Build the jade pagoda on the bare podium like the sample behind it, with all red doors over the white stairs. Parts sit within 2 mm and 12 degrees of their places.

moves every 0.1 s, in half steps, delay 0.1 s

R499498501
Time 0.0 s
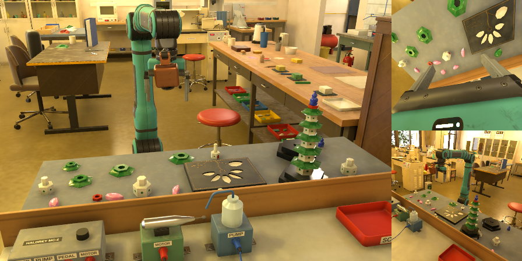C522 R476579518500600500600500503110

R494508497
R487524491500502500500
R475552480500508500500
R464582468500518500500
R451608458500528500500
R444624449500536500460
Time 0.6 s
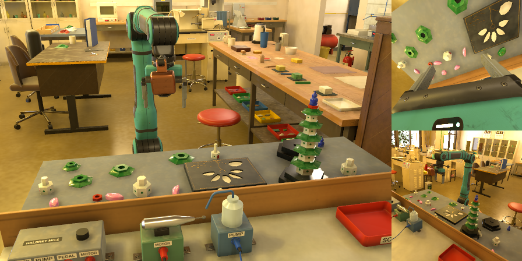C522 R472588515500600500600500498110

R441634446500542500460
R439640445499544501465
R441638449499542501500
R445634453499540501500
R451620458497534500500
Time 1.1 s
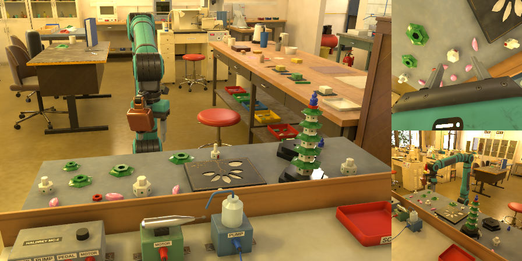C522 R461614504500600501596500471065

R462606468497526500500
R472582477499516501500
R482560487500510500500
R490540493500504500500
hold
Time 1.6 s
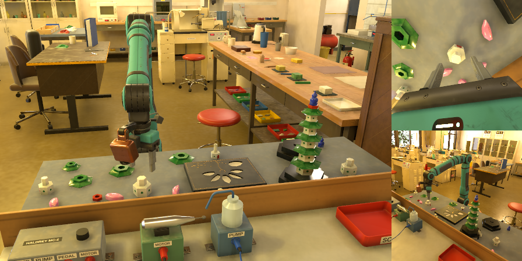C522 R455632499500600500591500458065

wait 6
R500496503
hold
hold
R500496503
hold
hold
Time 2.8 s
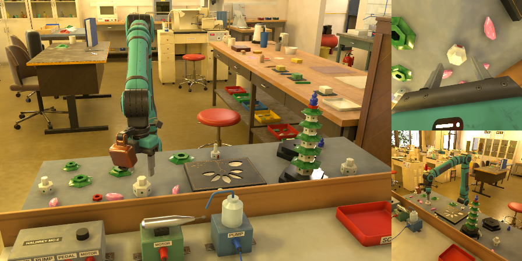C522 R455634498500600500591500457065

R500522500
R500548500
R500572500
R500582500
R500572500
R500556503
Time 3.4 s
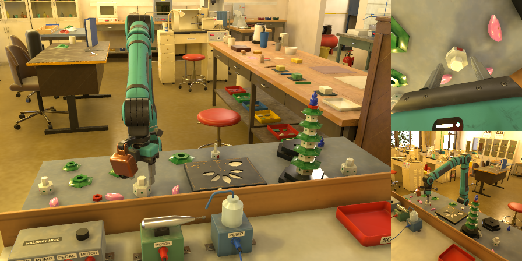C522 R455644498500600500591500457065

R500532503
R500516503
hold
R500500500500500500476
hold
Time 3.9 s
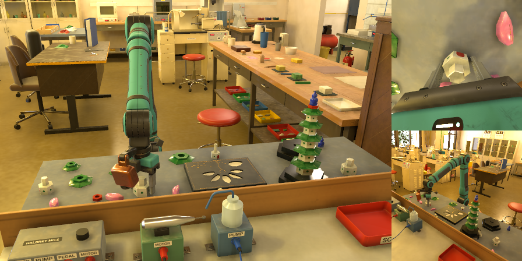C522 R455650498500600500591500457064

R499498501
hold
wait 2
R500476503
R506454505
R529428516500498500500
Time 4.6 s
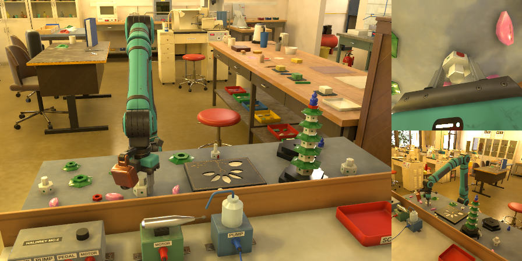C522 R455648498500600500590500457052

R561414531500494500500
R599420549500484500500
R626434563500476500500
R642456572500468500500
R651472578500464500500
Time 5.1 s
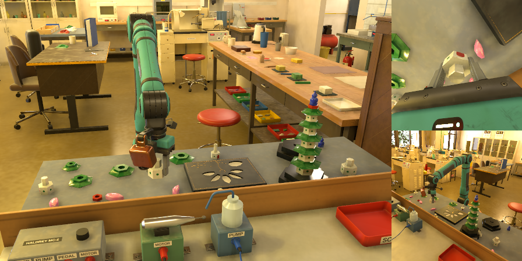C522 R472635507499600500594501467052

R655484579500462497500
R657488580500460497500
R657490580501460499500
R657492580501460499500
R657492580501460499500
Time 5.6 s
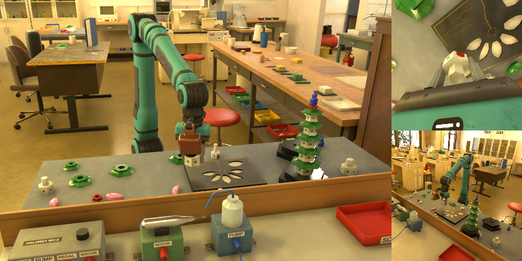C522 R502633521499600500600501492052

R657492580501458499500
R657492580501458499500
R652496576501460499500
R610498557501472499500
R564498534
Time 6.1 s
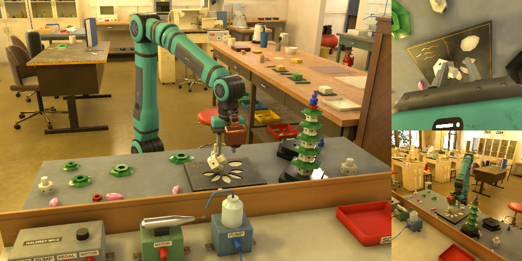C522 R531632536499600500598501518041

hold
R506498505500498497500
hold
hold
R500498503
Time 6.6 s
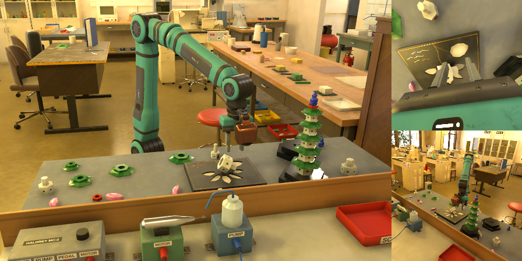C522 R534632537500600500598500521041

R494498495500504500524
R485500478500512500500
R474504457500524500500
R464508438500536500500
R461508432500542500500
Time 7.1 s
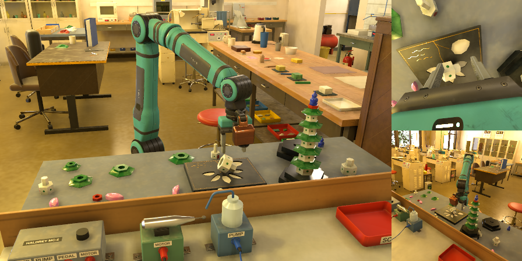C522 R531633532500600500599500511065

R465508441500536500500
R472504456499526499500
R483502474
hold
hold
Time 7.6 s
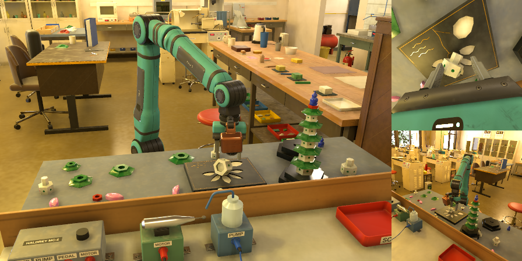C522 R527634524500600500600500494065

hold
hold
hold
R489492509503510500509
R484488515506524500500
R477486520508548500500
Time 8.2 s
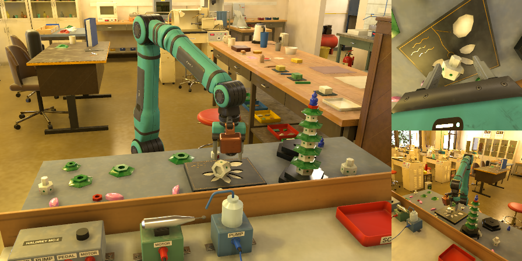C522 R526634524500600501599500490074

R478486521511568497500
R480488519513584495500
R480488519515594492500
R481488521517598491500
R483488519515600489500
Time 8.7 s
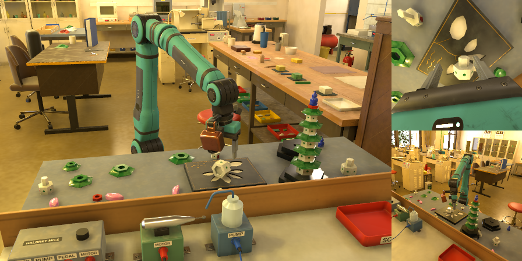C522 R522632528506599508581499441074

R484488518512600487500
R484490515511600485500
R484488515508602483500
R482488514506602481500
R482490514503602481500
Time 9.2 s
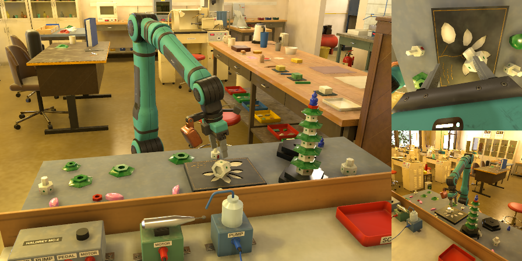C522 R519630531522597505526500404074

R481490512502600483500
R481490509499600483500
R479492508496598483500
R479492508494592483500
R480494507492582485500
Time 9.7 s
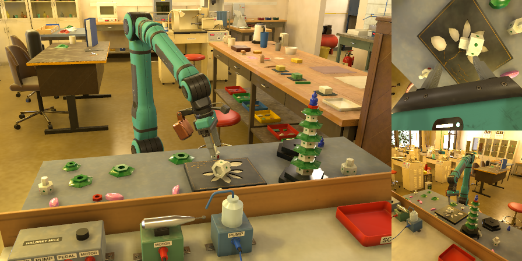C522 R516629532530594487462500408074

R480498507492572488500
R480500507494560489500
R481508509495546493500
R482514511497530494500
hold
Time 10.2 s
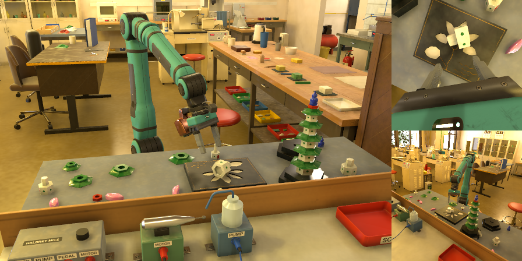C522 R512630533529592472429500429074

hold
hold
hold
hold
R500496494500488503491
R501496487502474504500
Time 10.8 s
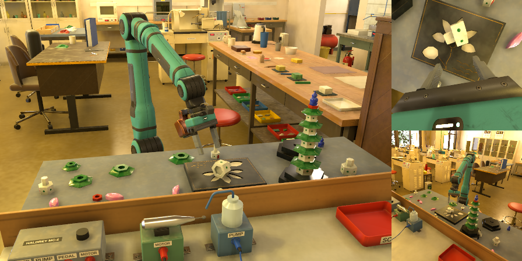C522 R511631534528591471428500431066

R501496484506452508500
R501496484509432511500
R499494486509416514500
R499494489508406515500
R497496489505402518500
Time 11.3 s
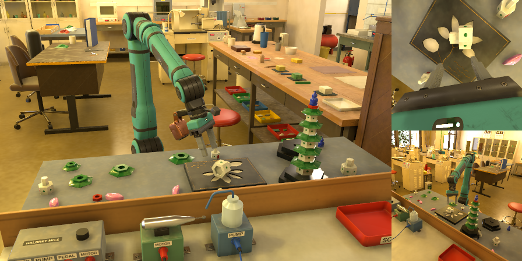C522 R511630531530595488463500407065

R497496489502400518500
R495498487499400518500
R495498485498398517500
R494498483497398519500
R492498482494400519500
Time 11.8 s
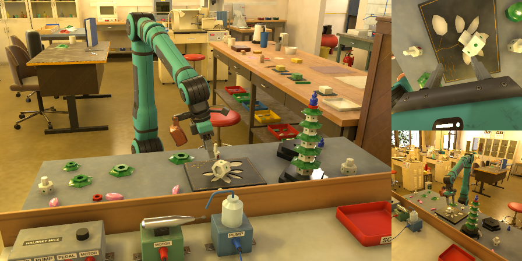C522 R511630528520598506529500404065

R492498482491402516500
R492498482489406515500
R494498483489414512500
R495502482488420511500
R496502483488428508500
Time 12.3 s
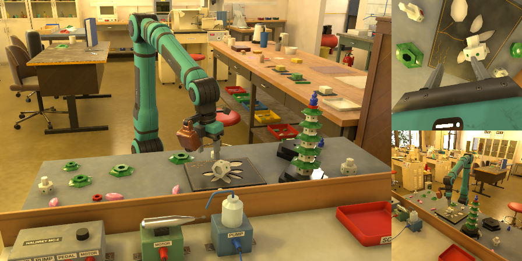C522 R510631524506600507579500439065

R496502483489434506500
R496502486490440505500
R496506486490448505500
R498512487493460502500
R497518489494472500500
